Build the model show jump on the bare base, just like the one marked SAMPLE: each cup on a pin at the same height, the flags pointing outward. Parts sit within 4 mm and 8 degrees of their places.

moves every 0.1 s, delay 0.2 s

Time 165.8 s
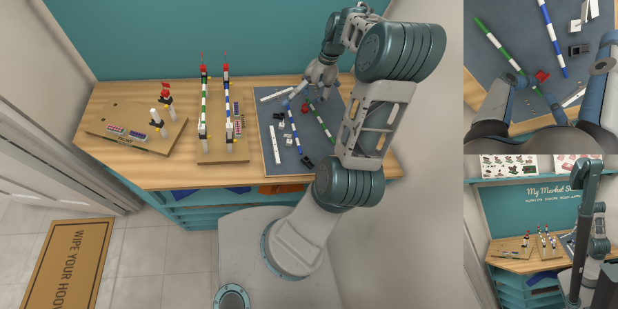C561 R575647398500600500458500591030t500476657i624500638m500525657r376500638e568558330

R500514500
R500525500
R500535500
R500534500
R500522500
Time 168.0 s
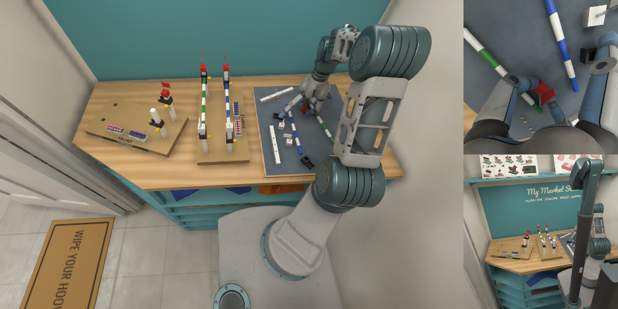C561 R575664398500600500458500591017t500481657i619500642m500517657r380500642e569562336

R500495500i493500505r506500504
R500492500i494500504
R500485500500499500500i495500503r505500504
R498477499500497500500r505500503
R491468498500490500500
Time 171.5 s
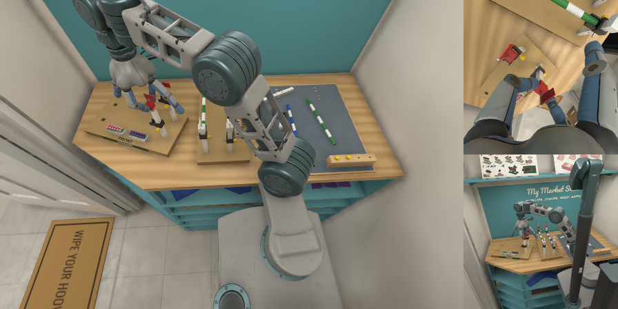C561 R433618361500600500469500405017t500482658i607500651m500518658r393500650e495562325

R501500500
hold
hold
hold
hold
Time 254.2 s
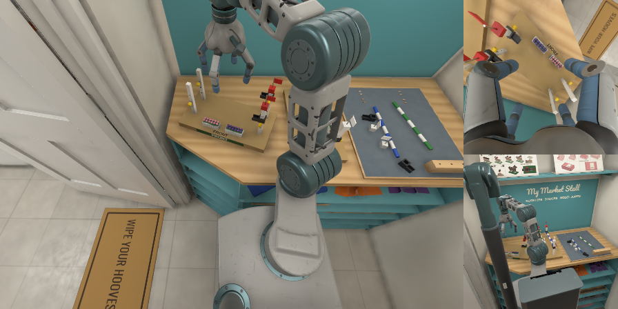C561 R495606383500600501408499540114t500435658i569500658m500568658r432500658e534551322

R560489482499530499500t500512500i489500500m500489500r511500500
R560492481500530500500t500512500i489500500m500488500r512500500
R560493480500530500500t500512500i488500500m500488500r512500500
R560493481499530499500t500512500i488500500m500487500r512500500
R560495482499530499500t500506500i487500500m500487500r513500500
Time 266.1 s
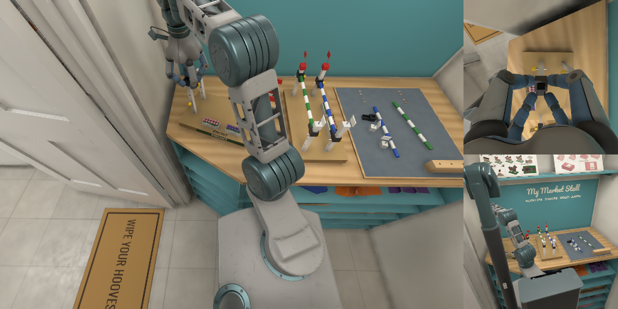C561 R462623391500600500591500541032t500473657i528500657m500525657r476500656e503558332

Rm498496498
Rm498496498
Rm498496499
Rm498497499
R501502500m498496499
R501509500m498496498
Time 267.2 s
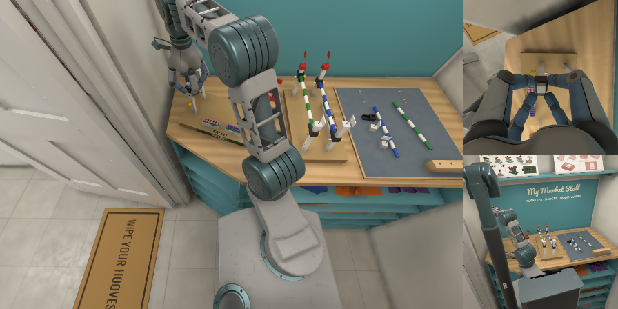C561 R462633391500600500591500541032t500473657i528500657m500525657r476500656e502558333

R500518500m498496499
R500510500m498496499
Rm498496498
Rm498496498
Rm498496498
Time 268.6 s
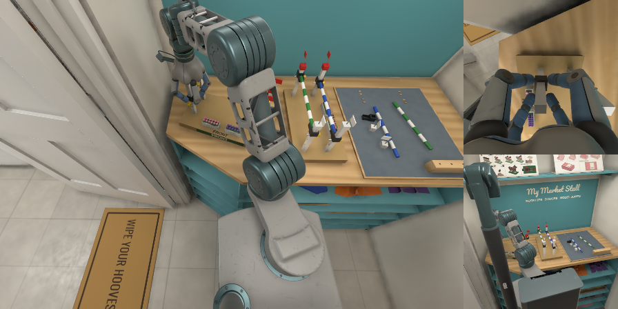C561 R462640392500600500591500541041t500469657i532500657m500529657r472500657e502559333

R503450499e505497497
R512444498t500499500
R525447498500502500500r499500500
R542461496500507500500r499500500
R556476494499510499500r499500500
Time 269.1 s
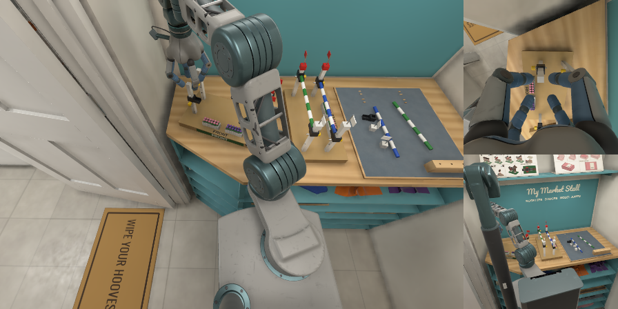C561 R466616391500600500591500540047t500467657i533500657m500533657r467500657e506556330

R563488494499511500500r499500500
R564494494500512500500r500500501
R564496493499512500500e539492483
R565497493499512500500e539494486
R566497494499512500500
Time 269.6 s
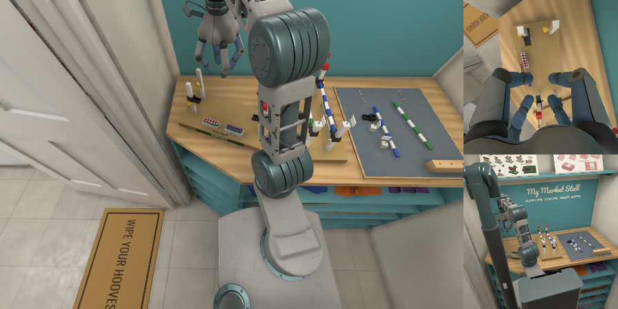C561 R496606388500600501598500522047t500467657i533500657m500533657r466500657e525550321

R564497493499512500500
R563498493500511500500
R564500494500511500500
R564502494500512500500
R563504494499512500500
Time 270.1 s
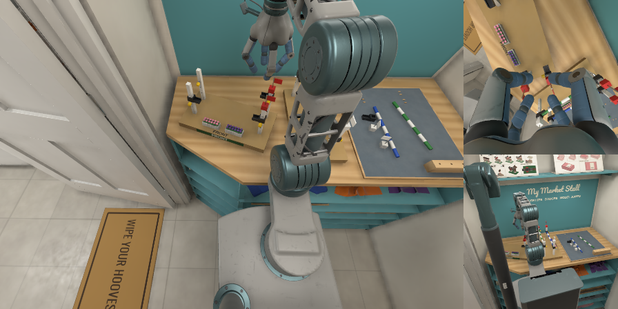C561 R531605385500600500600500501047t500467657i533500657m500533657r467500658e540548312

R563507493499512500500
R564510493500512500500
R563512494500512500500e524501499
R562514494500511499500
R562517494500511499500
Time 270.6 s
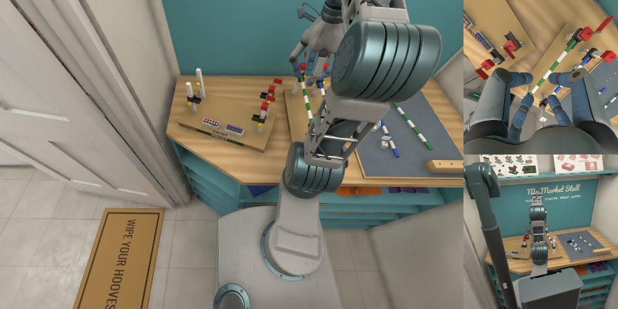C561 R562609381500600500598500481047t500467657i533500657m500533657r467500658e549548311

R561519494500512499500
R560521494500512500500
R560522494500512500500
R560522494501512499500
R560522494501512499500
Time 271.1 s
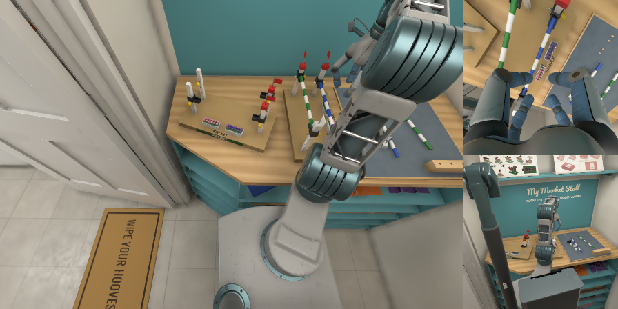C561 R598619378499600499591501458047t500467657i533500657m500533657r467500658e566550316

R560522494500511499500
R560523494500511499500
R559524495501512499500
R556528495501511499500
R548538495500509499500
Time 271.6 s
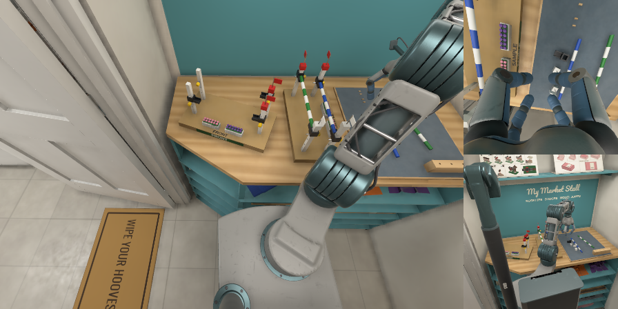C561 R631631374499600499579500439047t500467657i533500657m500533657r467500658e585557322

R537545497500507499500
R522545499
R509538500
R502524501
R499512501
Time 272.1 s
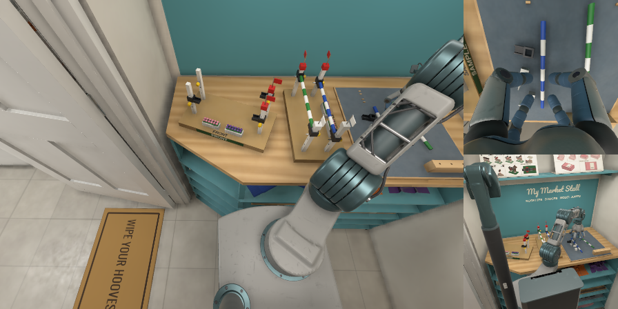C561 R651653372499600499571500430047t500467657i533500657m500533657r467500658e599568327

hold
hold
hold
hold
hold
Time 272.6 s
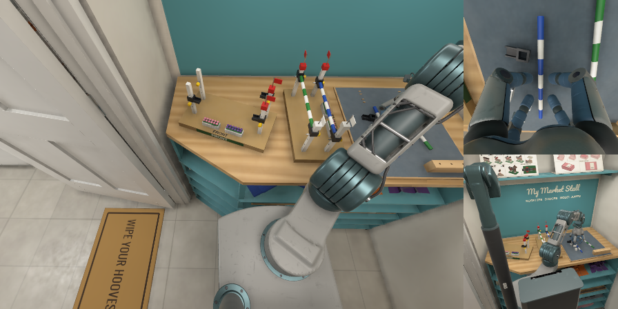C561 R651657372500600500571500430047t500467657i533500657m500533657r467500658e599568328

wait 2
R500509500t500507500i492500500m500493500r505500499
R500518500t500510500i490500500m500491500r505500499
R500518500t500504500i496500500m500496500r505500500
R500512501t500504500i495500500m500496500r504500500
R500506500m500497500r504500500
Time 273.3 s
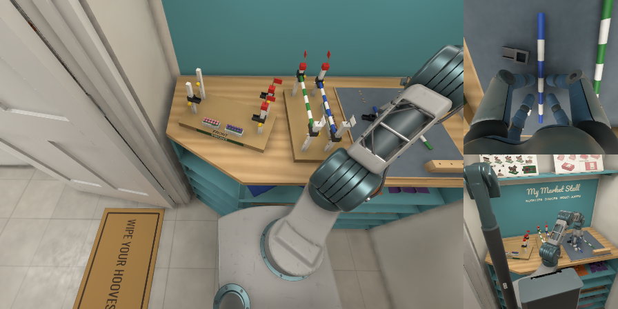C561 R651663372500600500571500430033t500474657i526500657m500526657r471500657e600570329

R500502500r504500500
Rt500502499i496500499m500496499r504500499
Rt500501500i499500500m500499500r502500500
Rt500502500i496500499m500497499r503500499
Rt500503501i496500501m500497501r503500501
Rt500504501r503500501
Rt500504500i496500501m500497501r503500501
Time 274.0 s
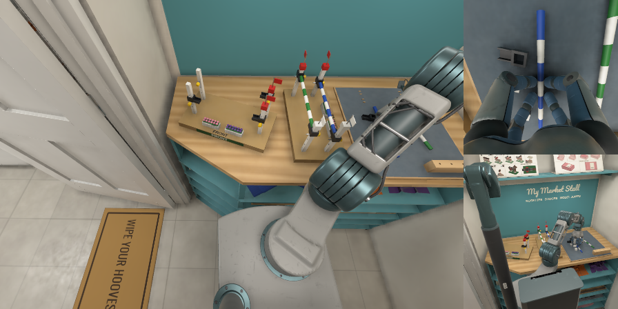C561 R651665372500600500571500430026t500477657i521500657m500522657r477500657e601571329

Rt500505500i495500500m500495500r505500500
Rt500501500i499500500m500495500r505500500
Rm500495500r506500500
Rt500503499i495500498m500497499r503500499
Rt500507497i490500495m500494496r507500496
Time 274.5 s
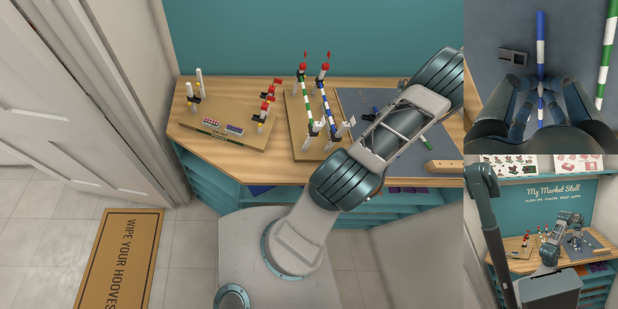C561 R651664372500600500571500430018t500481658i518500658m500518658r481500658e601570329

Rt500510495i485500493m500489493r511500493
Rm500488493r512500493
Rt500507497i489500495m500491496r509500495
Rt500503499i494500497m500496498r504500498
R500501500i493500497m500495498r506500498
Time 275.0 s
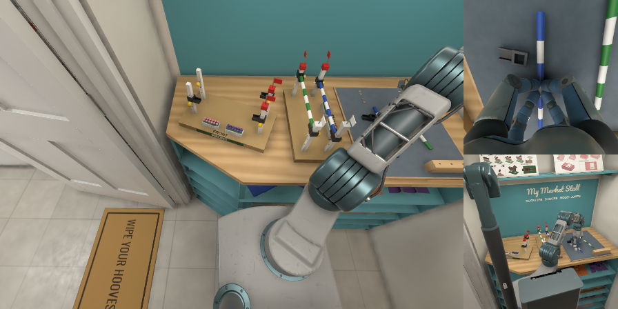C561 R651664372500600500571500430009t500485656i513500656m500513655r485500656e601570329

R500500500t500504498i492500496m500494497r507500497
R500499500t500505497i491500495m500492496r508500496
R500497500
R500494500
R500490500
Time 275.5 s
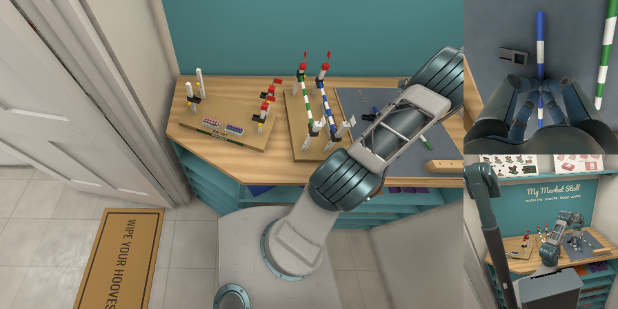C561 R651664372500600500571500430009t500485656i513500656m500513655r485500656e600570329

R500482500
R500472500e498492492
R500457500
R500446499
R495442502
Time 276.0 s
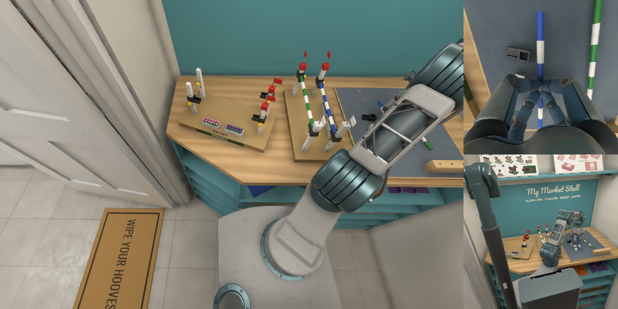C561 R651654372500600500571500430009t500485656i513500656m500513655r485500656e599568327

R486445504
R467459507500496501500
R448474511500491501500
R438484512499488500500
R437487512499487500500
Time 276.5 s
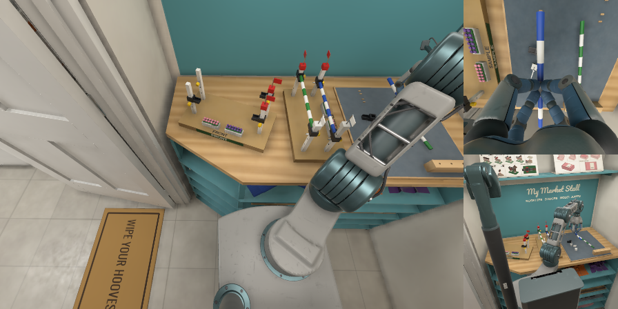C561 R638626375500600500576500434009t500485656i513500656m500513655r485500656e588559323

R437488512500487500500
R438489512500487501500
R437489512499486501500
R438489512499486501500
R438489511500487500500e475494493
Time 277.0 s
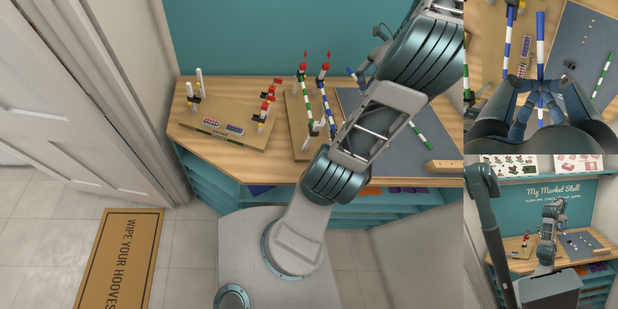C561 R604620382500600500589500455009t500485656i513500656m500513655r485500656e567551319

R438488511500487500500
R438488511500487501500
R437489512500487501500
R437489512500487500500
R438489512500487500500
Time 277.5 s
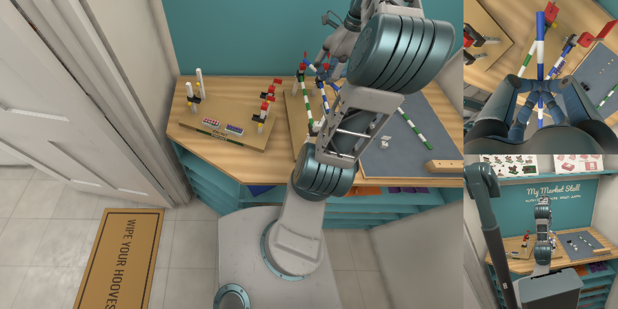C561 R570614388500600500598500478009t500485656i513500656m500513655r485500656e554549317

R438489512499487501500
R438489512499487501500
R438489512500487500500
R438489511500487500500
R438489510500487500500
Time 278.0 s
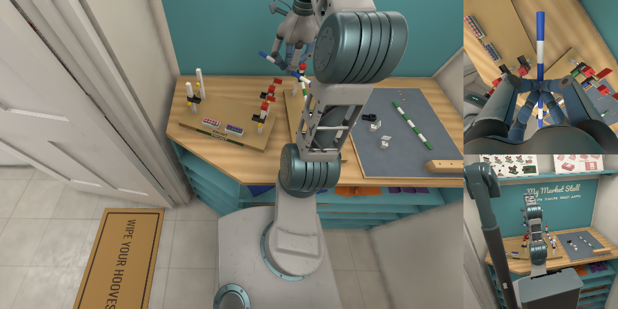C561 R537608394500600500600500503009t500485656i513500656m500513655r485500656e541550323

R438491507500487500500
R438495499501487500500
R440500488501487500500
R452511473500487500500
R466523462500488500500e500492472
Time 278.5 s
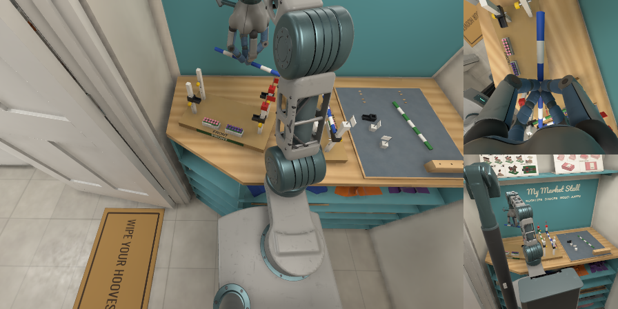C561 R503604395500600500596500527009t500485656i513500656m500513655r485500656e527552327

R480539465500491500500
R489551475500495500500
R494552488500498501500
R498545495500499501500
R501529498
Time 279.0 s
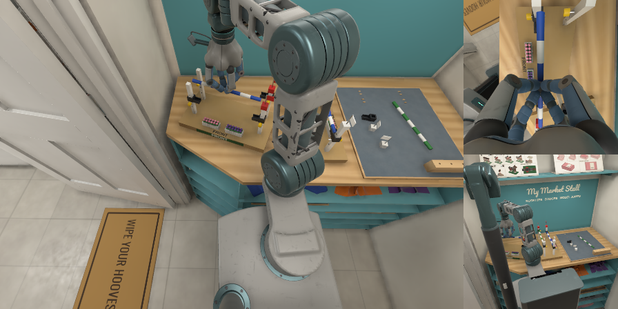C561 R492626380501600500592499540009t500485656i513500656m500513655r485500656e527549318

R501516500
R500506501
hold
hold
hold
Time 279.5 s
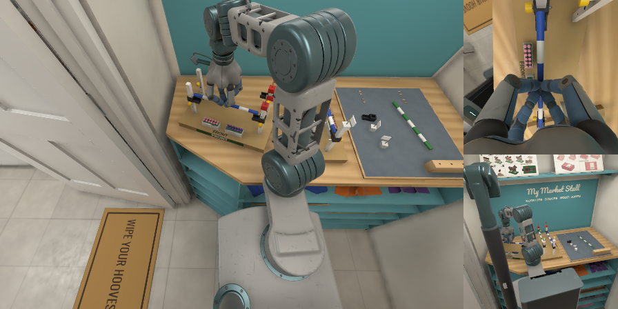C561 R492635380500600500592500540009t500485656i513500656m500513655r485500656e526550320

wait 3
R500503500
R500506500
R500509500
R500510500
R500509500
R501507499
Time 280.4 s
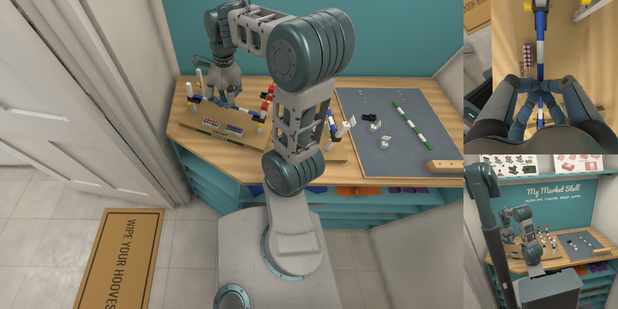C561 R492637380500600500592500540009t500485656i513500656m500513655r485500656e526550321

R501505500
R500504500
hold
hold
hold
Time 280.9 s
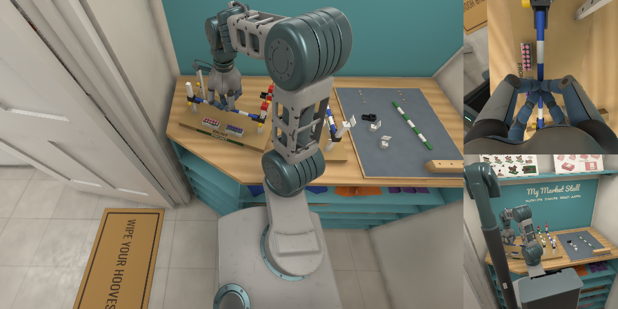C561 R492641380500600500592500540009t500485656i513500656m500513655r485500656e525550321

Rt500503498i493500496m500495497r506500496
R500499500t500494500i504500499m500505500r496500499
R500498500t500484501i517500501m500517501r484500501
R500497500t500482502i521500502m500521502r481500502
R500490500501500501500t500486502i518500502m500517502
R501480500503500502500t500493501r491500501
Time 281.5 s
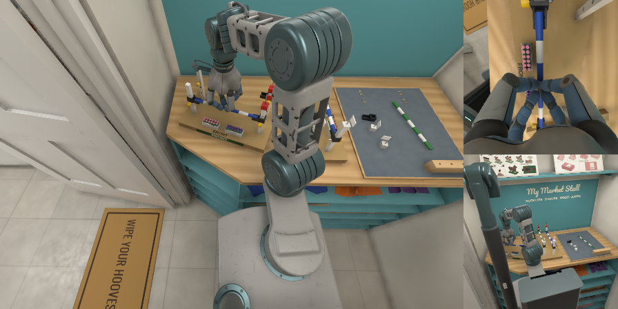C561 R492640380500600500592500540019t500480656i516500655m500517655r482500655e525550321

R504464500505500503500
R509452500505501504500
R524449501505504506500
R540454502503508506500
R554466502502513506500
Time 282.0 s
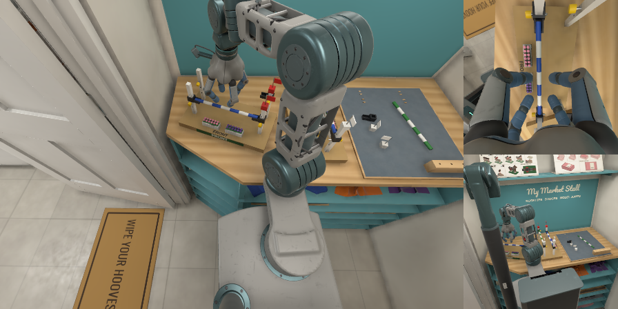C561 R495623380495600507592502539050t500466658i534500657m500534657r466500657e534548311

R561478503501516506500e532500486
R565485503501517507500
R567487504500517507500
R567490503499517507500
R566494503499516507500
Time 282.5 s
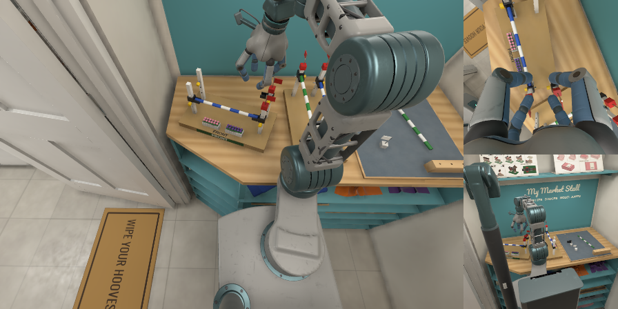C561 R525608382486598514598512514050t500465658i534500657m500534657r465500657e549548304

R567498503499516507500
R567503504498516507500
R565509504497516505500
R564514504496516503500
R562519503496516502500
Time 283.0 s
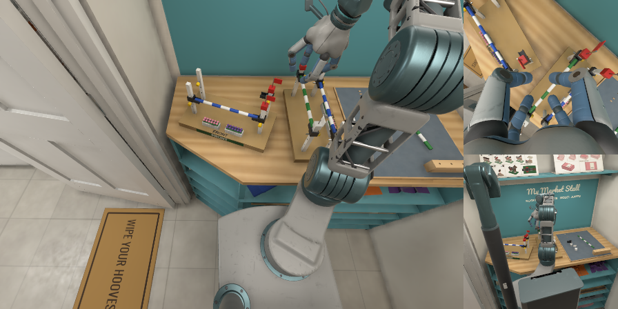C561 R561607384479596518596524484050t500465658i534500657m500534657r465500657e566549309

R561524503496517502500
R559528503495517500500
R557532504494517497500
R554535504494517494500e512506508
R554536504494518493500
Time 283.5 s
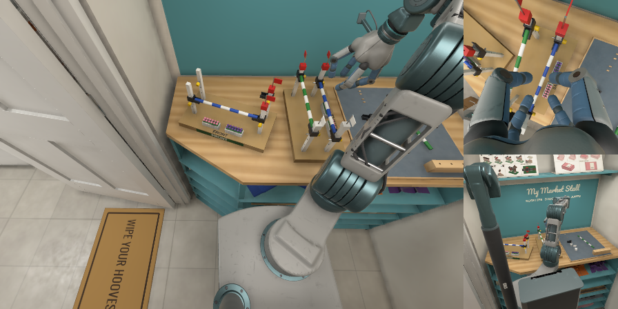C561 R594619385480597516585525453050t500465658i534500657m500534657r465500657e579553315

R554535503495518493500
R553536504495518493500
R552538504495518492500
R550539504494516493500
R539538504494511495500
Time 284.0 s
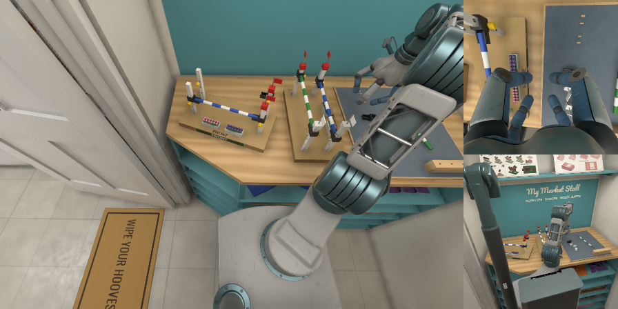C561 R624639387494599509566511426050t500465658i534500657m500534657r465500657e589560324

R527536504494506497500
R513525503496502498500
R503514502
hold
R498501501
